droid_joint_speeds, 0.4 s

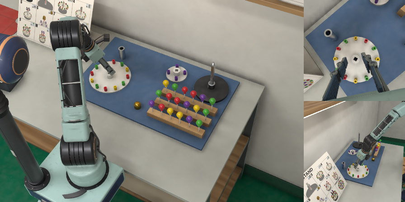R joints -31 32 7 104 -36 40 89, 511 246 80, 32 -15 -93, -42 -91 0, 50. Torso joints 304. Base. Camera -441 -613 1421, 51 35 -78, 50 -87 -6

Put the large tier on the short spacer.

[-0.06, 0.14, -0.08, 0.04, -0.09, -0.17, 0.12, 0.64, 0.000, 0.000, 0.000, 0.000]
